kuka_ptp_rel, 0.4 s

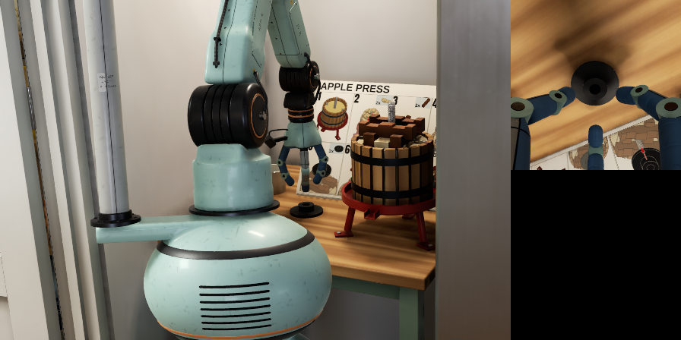R joints 20 26 120 8 25 -29, 368 -148 798, 0 0 -100, 100 3 0, 52, tips 0 -34 147, 30 17 146, -29 17 147. Torso joints 218. Base. Camera -1533 -68 1423, 95 2 -30, 0 -100 -6

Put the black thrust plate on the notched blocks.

PTP_REL {A1 0.11, A2 2.42, A3 -0.33, A4 0.73, A5 -2.06, A6 -0.91}
GRIP(52.5)
